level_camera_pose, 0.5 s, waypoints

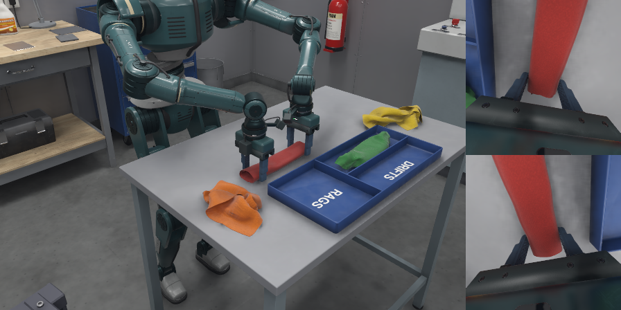R 52 649 1045, 1 100 2, 67 1 -75, 59. L 199 647 1186, 0 100 -1, -67 1 74, 59. Base. Camera 665, -1 49 87, 100 2 0
R513662511501600502567501425059 L550662547500600499433501574059 B500500500

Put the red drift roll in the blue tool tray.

R513662512500600502567501426054 L550662546500600499433501574054
